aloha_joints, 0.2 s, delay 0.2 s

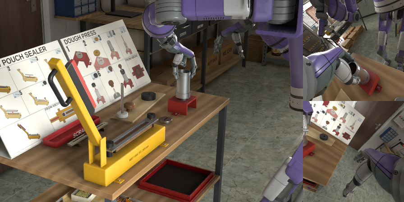R joints 17 16 -3 142 11 -103 15, 372 -196 174, 0 0 -100, 100 0 0, 96, tips 15 -12 123, 21 106 124, 4 106 125, -13 107 122. L joints 105 36 -113 90 129 -54 -81, 423 69 139, -1 0 -100, 42 91 0, 42, tips 16 -17 125, 24 -75 125, 6 -75 125, -10 -43 56. Torso joints 497. Base. Camera -506 1616 737, 53 -77 -36, -82 -57 1
[1.833, 0.629, -1.966, 1.571, 2.251, -0.942, -1.415, 0.44, 0.016, -0.017, 0.125, 0.024, -0.075, 0.125, 0.006, -0.075, 0.125, -0.010, -0.043, 0.056, 0.298, 0.283, -0.049, 2.477, 0.201, -1.806, 0.258, 1.00, 0.015, -0.012, 0.123, 0.021, 0.106, 0.124, 0.004, 0.106, 0.125, -0.013, 0.107, 0.122, 0.497, 0.000, 0.000, 0.000]

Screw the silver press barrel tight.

[1.807, 0.470, -1.928, 1.367, 2.276, -1.289, -1.833, 0.46, 0.016, -0.016, 0.124, 0.024, -0.076, 0.126, 0.006, -0.076, 0.125, -0.010, -0.043, 0.056, 0.302, 0.282, -0.050, 2.482, 0.201, -1.811, 0.259, 1.00, 0.015, -0.012, 0.123, 0.021, 0.106, 0.124, 0.004, 0.106, 0.125, -0.013, 0.107, 0.122, 0.497, 0.000, 0.000, 0.000]
